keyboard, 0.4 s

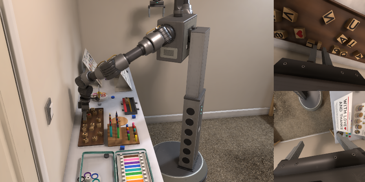R 163 317 2191, 0 100 0, -99 0 -12, 110. L -363 879 1459, -12 99 -3, 23 0 -97, 18. Base. Camera 1706, 0 42 91, 100 1 0

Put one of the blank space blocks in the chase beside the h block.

L> f14 w1 e8
